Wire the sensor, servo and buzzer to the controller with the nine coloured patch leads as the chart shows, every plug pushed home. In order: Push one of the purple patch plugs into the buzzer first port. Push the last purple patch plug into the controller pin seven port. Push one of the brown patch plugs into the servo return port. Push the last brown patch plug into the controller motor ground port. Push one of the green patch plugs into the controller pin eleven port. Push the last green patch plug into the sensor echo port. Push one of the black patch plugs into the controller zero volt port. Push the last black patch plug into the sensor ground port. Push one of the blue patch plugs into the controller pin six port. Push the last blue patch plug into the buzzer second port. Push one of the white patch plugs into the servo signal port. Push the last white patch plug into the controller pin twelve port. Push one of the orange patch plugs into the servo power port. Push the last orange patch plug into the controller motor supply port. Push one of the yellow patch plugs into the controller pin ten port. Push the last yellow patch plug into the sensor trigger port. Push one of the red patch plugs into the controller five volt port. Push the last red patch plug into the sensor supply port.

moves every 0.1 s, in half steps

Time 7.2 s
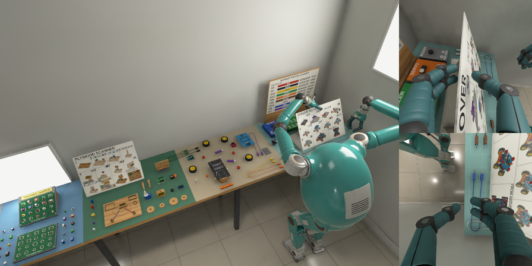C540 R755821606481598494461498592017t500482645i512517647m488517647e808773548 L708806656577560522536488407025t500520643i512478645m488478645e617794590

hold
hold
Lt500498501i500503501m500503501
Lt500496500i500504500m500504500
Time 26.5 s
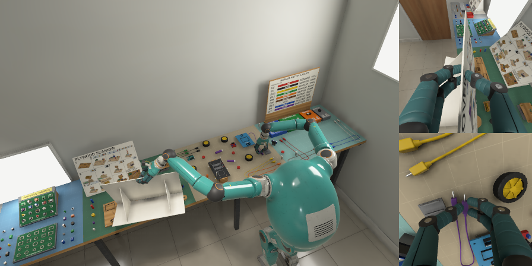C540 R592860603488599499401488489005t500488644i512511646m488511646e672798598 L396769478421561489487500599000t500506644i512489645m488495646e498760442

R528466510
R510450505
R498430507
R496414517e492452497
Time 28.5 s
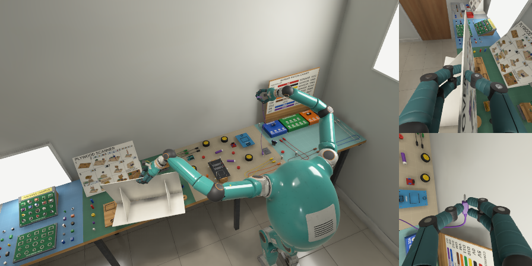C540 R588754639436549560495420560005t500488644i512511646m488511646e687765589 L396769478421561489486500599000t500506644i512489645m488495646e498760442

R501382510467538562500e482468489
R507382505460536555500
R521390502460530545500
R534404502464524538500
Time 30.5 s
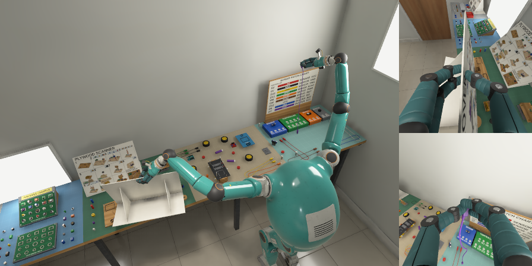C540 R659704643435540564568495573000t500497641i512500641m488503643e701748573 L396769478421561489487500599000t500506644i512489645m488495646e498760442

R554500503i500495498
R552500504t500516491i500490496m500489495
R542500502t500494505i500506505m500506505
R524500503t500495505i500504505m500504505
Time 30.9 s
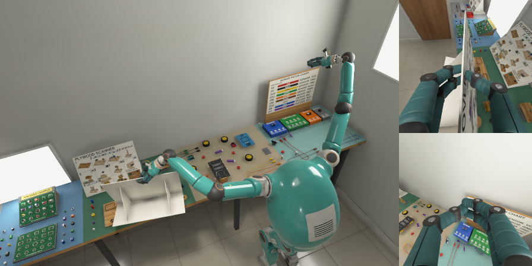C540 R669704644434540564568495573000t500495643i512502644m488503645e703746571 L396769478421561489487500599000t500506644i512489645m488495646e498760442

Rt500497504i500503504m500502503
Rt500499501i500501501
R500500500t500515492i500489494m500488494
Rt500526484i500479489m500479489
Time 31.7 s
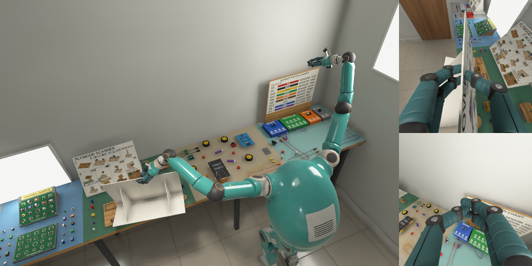C540 R669704644435540564568495573000t500499642i512500644m488499644e703746571 L396769478421561489486500599000t500506644i512489645m488495646e498760442

Rt500500499i500501500m500499500
R500506500501498499500t500498500i500502500m500502500
R493526501504494496500t500493501i500507501m500507501
R486548499512486489500t500486502i500514502m500514502
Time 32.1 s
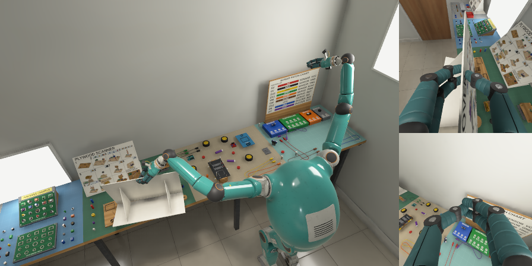C540 R668706644434540564567493574000t500497642i512502645m488502645e705749572 L396769478421561489486500599000t500506644i512489645m488495646e498760442

R486566499528474474500t500482503i500517503m500518503
R487574498544462463500t500486502i500514502m500514502
R487576498555452456500t500493501
R489578499560448453500i500502500
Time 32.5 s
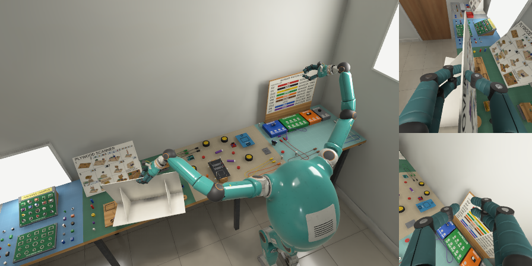C540 R664724643428540556534449579021t500480645i512518647m488518648e716763574 L396769478421561489487500599000t500506644i512489645m488495646e498760442

R489578499565450452500t500500501m500500499e546548485
R490580498566450454500t500501500
R490582498567450455500t500501500
R489584499569452457500
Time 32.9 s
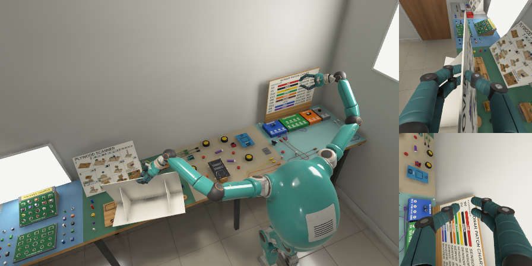C540 R662741643422540549484413547020t500481645i512518647m488518647e725773570 L396769478421561489487500599000t500506644i512490645m488495646e498760443

R489588499572452457500t500501500i500499499m500499500
R489594499570452455500
R487602498567454452500e528510469
R486610499565458449500
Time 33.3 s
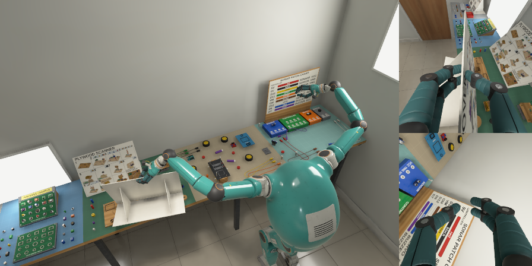C540 R659759643421543543451413496019t500482645i512517646m488517647e733778564 L396769478421561489487500599000t500506644i512489645m488495646e498760442

R485616498558464445500
R485624498544472441500
R485622498523486444500
R485622498505502449500
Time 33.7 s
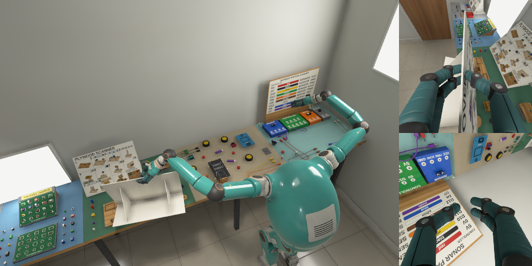C540 R655789642436563544423450460018t500482645i512517646m488517647e735779561 L396769478421561489486500599000t500506644i512490645m488495646e498760442

R486622496491516454500
R486624496482526457500
R489622499480532457500
R490624501477534456500
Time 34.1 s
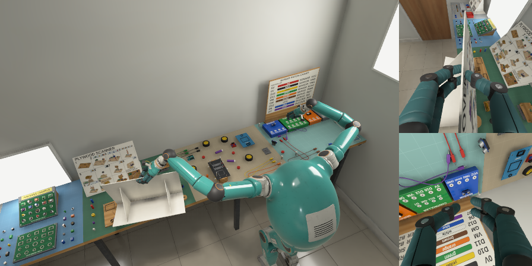C540 R653817642470585543405475482018t500482645i512517646m488517647e729786571 L396769478421561489486500599000t500506644i512490645m488495646e498760442

R491622502477534459500e439542566
R494620503478532463500e439540558
R497606503483522472500e451538541
R497590500487514482500
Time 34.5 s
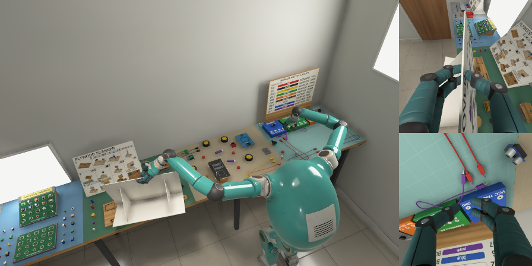C540 R653842642499594533400498504018t500482645i512517646m488517647e717795583 L396769478421561489486500599000t500506644i512490645m488495646e498760443

R500564500
R501546499497502497500
R501522499
hold
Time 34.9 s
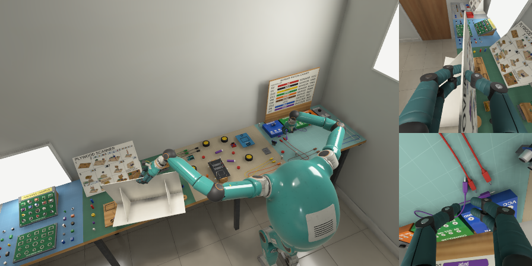C540 R653850642502595531400500506018t500482645i512517646m488517647e715799585 L396769478421561489486500599000t500506644i512489645m488495646e498760442

hold
R500520506500506500500
R500542508497510500500
R498548510497508500500
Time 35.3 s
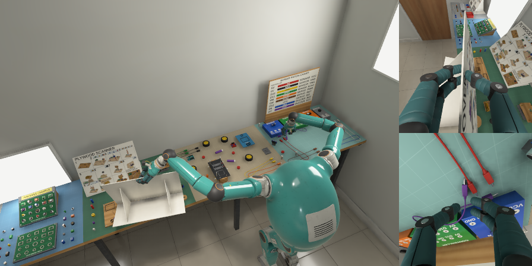C540 R653856643503596529401500510018t500482645i512517646m488517647e714802585 L396769478421561489486500599000t500506644i512490645m488495646e498760442

R498542510500504500500
R500534506
R500522503
R501512501
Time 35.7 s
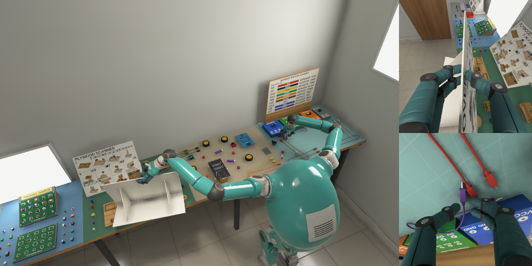C540 R652861644503595530401500511018t500482645i512516645m488517647e713805586 L396769478421561489486500599000t500506644i512489645m488495646e498760442

Ri500501502
R504510502i500502502
Ri500503503
hold
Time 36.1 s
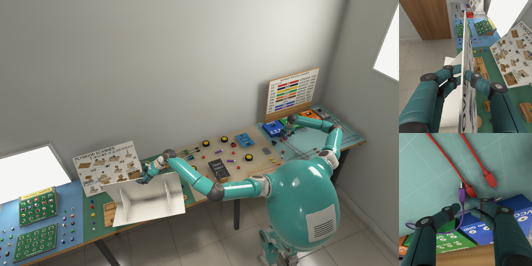C540 R652861644503595530401500511017t500482645i512515645m488517647e713805586 L396769478421561489486500599000t500506644i512489645m488495646e498760442

Ri500504503
Ri500505503
R504508502
R504504504i500506503
R507504507i500506503
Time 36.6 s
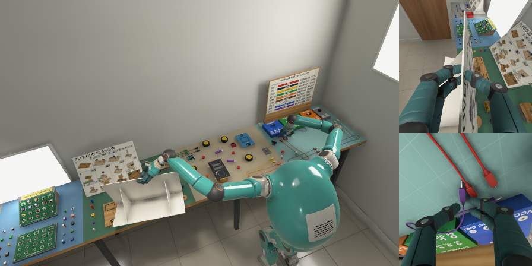C540 R652860645503595530401500511017t500482645i512516646m488517647e712805586 L396769478421561489487500599000t500506644i512489645m488495646e498760443

R505504509
R505508509
R503510506i500506503
R501510501
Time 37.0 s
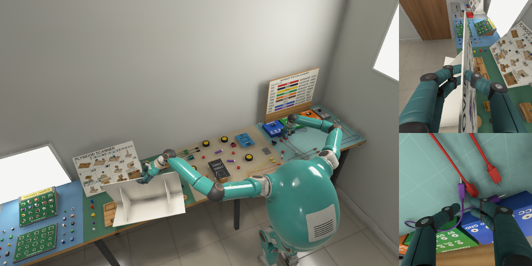C540 R654861646504595530401500511017t500482645i512515646m488517647e712805586 L396769478421561489487500599000t500506644i512490645m488495646e498760443

R499510499i500508503
R499510499
Ri500509503
hold
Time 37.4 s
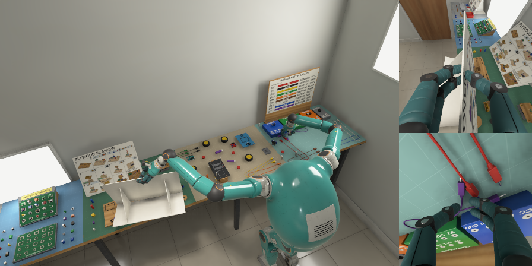C540 R654861646503595530401500512017t500482645i512514647m488517647e712805586 L396769478421561489486500599000t500506644i512490645m488495646e498760442

Ri500510503
Ri500511503
R499506499
R500498500
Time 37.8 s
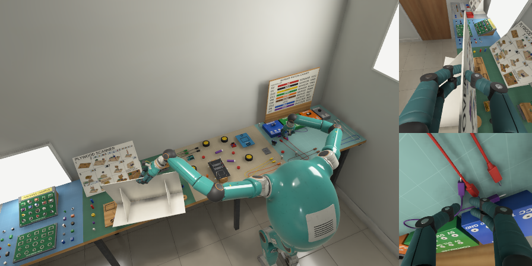C540 R654861646504595530401500512017t500482645i512515647m488517647e712805586 L396769478421561489486500599000t500506644i512490645m488495646e498760442

R503496500i500511502
R508496500i500501499
R513504499i500494498
R514512498i500493498
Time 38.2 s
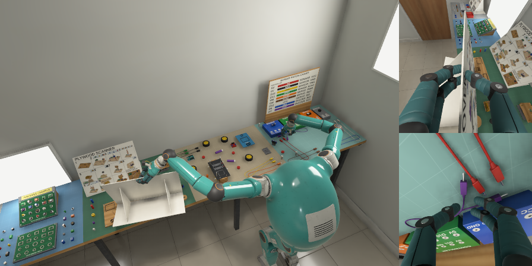C540 R655861646504595530401500511022t500482645i512524648m488517647e713805585 L396769478421561489486500599000t500506644i512489645m488495646e498760442

R513512499
R508510500i500497499
R508506500
R513504499
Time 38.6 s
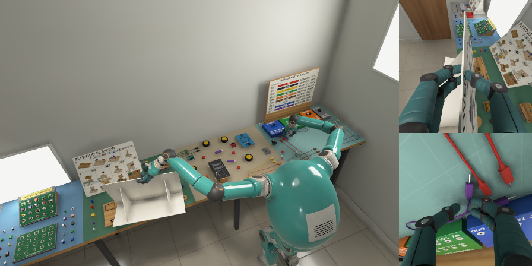C540 R657863646504595530401500511018t500482645i512518647m488517647e715805584 L396769478421561489486500599000t500506644i512489645m488495646e498760442

R517502498
R520500498
R521500500
R523500498
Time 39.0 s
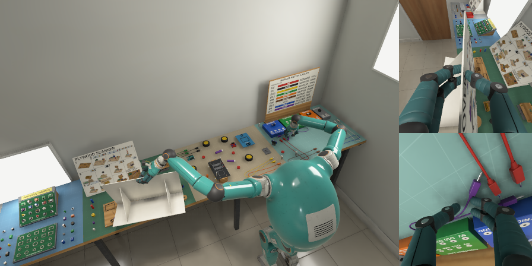C540 R661863646504595530401500511018t500482645i512517647m488517647e717804583 L396769478421561489487500599000t500506644i512489645m488495646e498760442

R523500498
R524500500
R521502500
R518500499
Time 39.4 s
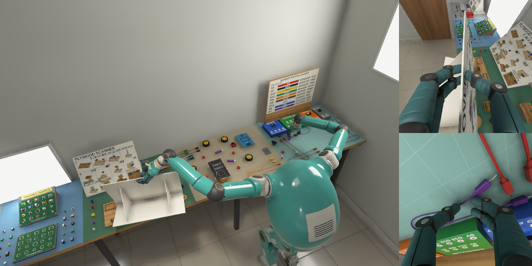C540 R666863646504595530401500511018t500482645i512517647m488517647e721803580 L396769478421561489487500599000t500506644i512489645m488495646e498760442

R510496499
R501488499
R496478501e497484503
R496464501 Li500517492m500531478
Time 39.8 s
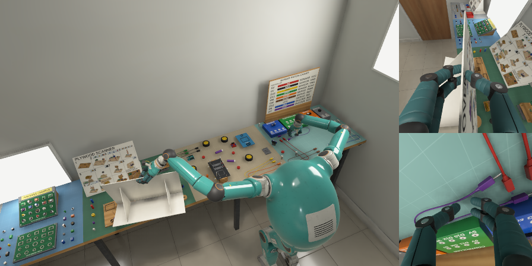C540 R667861646504595530401500511018t500482645i512517647m488517647e721801580 L396769478421561489487500599000t500506644i512489645m488495646e498760442

R499458501
R500462500
R500476500
R500488500
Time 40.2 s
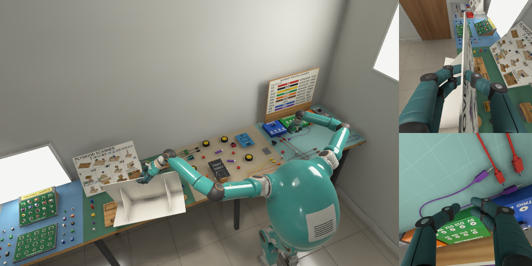C540 R667853646504595530401500511018t500482645i512517647m488517647e721798580 L396769478421561489486500599000t500506644i512489645m488495646e498760442

R500498500
hold
hold
R500480497494504508500
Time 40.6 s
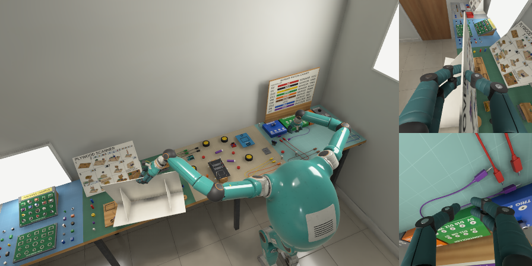C540 R667853646504595530401500511018t500482645i512517647m488517647e721798580 L396769478421561489486500599000t500506644i512489645m488495646e498760443

R499458496488508519500
R496454493476514536500
R495464488463520552500
R494480487450526561500
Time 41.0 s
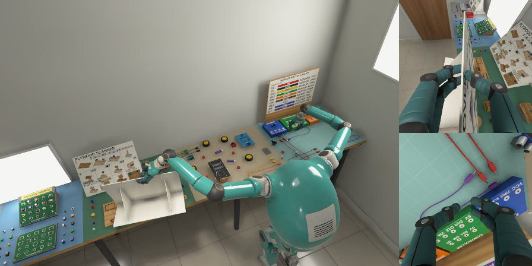C540 R665844643481597513405479523018t500482645i512517647m488517647e723796578 L396769478421561489486500599000t500506644i512489645m488495646e498760442

R492494485439528564500
R491510484433526560500
R491524484431522555500
R489536485434516546500
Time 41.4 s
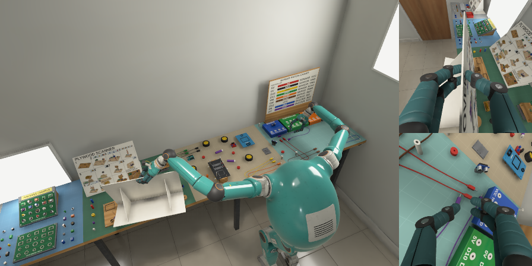C540 R662845639440577478428459556018t500482645i512517647m488517647e720805581 L396769478421561489487500599000t500506644i512489645m488495646e498760442

R491542487443512538500
R493542493459506526500
R497540497477502513500
R499524499488500505500
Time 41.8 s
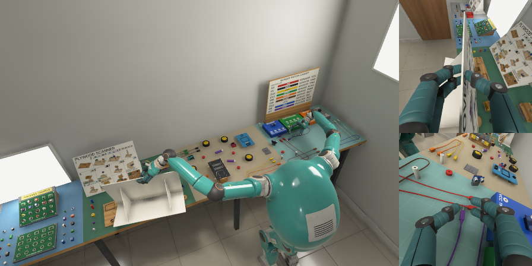C540 R660853637424552461440466572018t500482645i512517647m488517647e710816585 L396769478421561489487500599000t500506644i512489645m488495646e498760443

hold
hold
R501500499501500499500
hold
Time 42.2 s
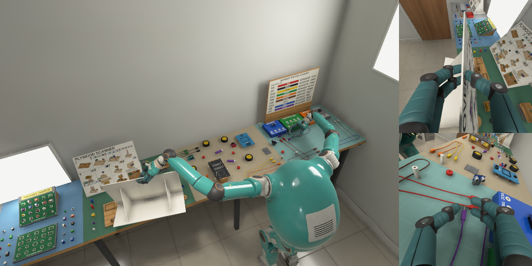C540 R660854637424551460440467573018t500482645i512517647m488517647e709817586 L396769478421561489486500599000t500506644i512489645m488495646e498760442

hold
hold
hold
R497512503
R494524505
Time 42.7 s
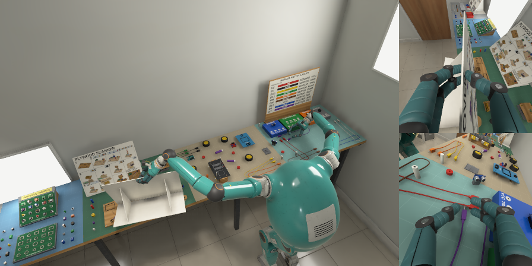C540 R660855637424552461440467573018t500482645i512517647m488517647e709817586 L396769478421561489486500599000t500506644i512489645m488495646e498760442

R493532507
R495532507
R498528504
R499522501
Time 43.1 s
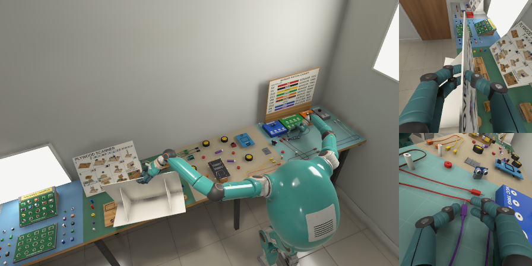C540 R659862638424552461440467573018t500482645i512517647m488517647e705820587 L396769478421561489486500599000t500506644i512489645m488495646e498760443

R500514500
R500510500
hold
hold
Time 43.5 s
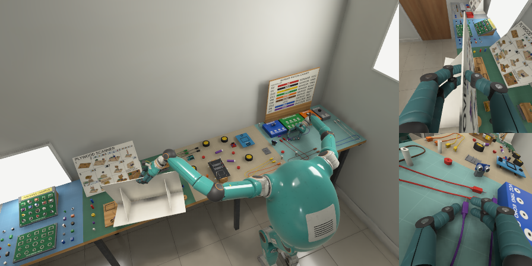C540 R659864638424552461440467573018t500482645i512517647m488517647e704821588 L396769478421561489486500599000t500506644i512489645m488495646e498760442

hold
Rt500504500i500495500m500495500
hold
Ri500495500m500495500
Rt500504500i500495500m500495500
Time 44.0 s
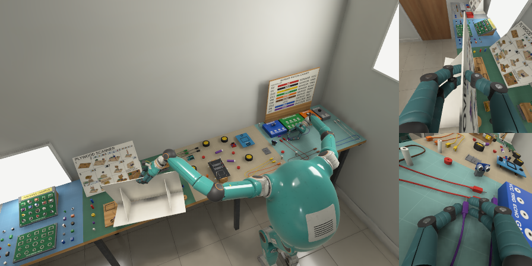C540 R659864638424552461440467573011t500485645i512514647m488513647e704821588 L396769478421561489487500599000t500506644i512489645m488495646e498760443

Rt500504500i500495500m500495500
Ri500495500m500495500
Rt500499500i500495500m500500499
Rt500501500i500497500m500497499
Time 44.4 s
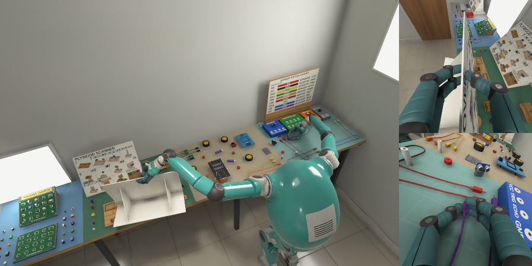C540 R659864638424552461440467573005t500487646i512508647m488511648e704821588 L396769478421561489486500599000t500506644i512489645m488495646e498760443

Rt500513494i500492496m500488495
Rt500525486i500484490m500479490
Rt500532479i500478486m500472485
Rt500528482i500483490m500471484
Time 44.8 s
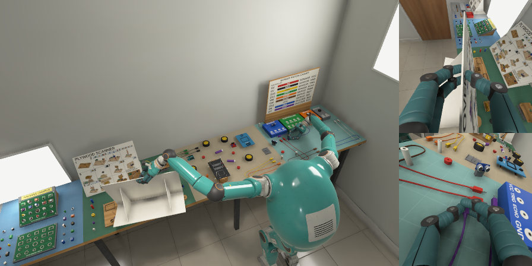C540 R659864638424552461440467573000t500492643i512498641m488512647e704821588 L396769478421561489486500599000t500506644i512489645m488495646e498760442

R501488499t500526484i500487492m500469483
R501464499i500488493e519478497
R501436501t500525485e521466497
R501412501t500524485m500468482e523460495
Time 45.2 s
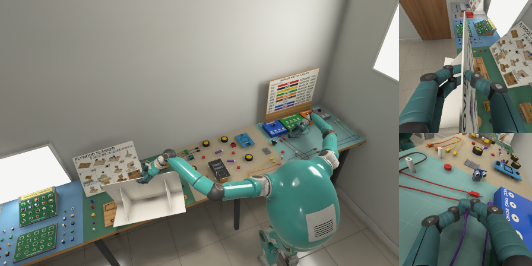C540 R659856638424552461440467573000t500494643i512497641m488512648e707817587 L396769478421561489486500599000t500506644i512489645m488495646e498760442

R500394500499504501500e530454492
R501380499497510500500e536446489
R501374499493518498500e538446485
R501372499487526495500e538444479
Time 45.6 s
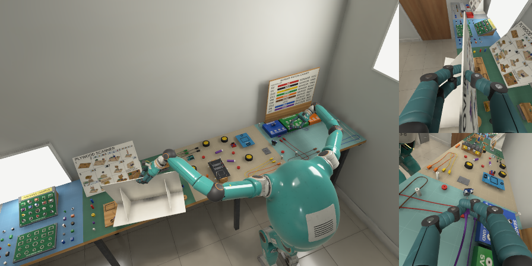C540 R659831638422552466445469578000t500494643i512497641m488512648e714806585 L396769478421560489486500599000t500506644i512489645m488495646e498760442

R500374497482532495500e537444478
R501372499478538493500e532444476
R503374497475542493500t500523486m500467481e530440476
R502374496475544493500
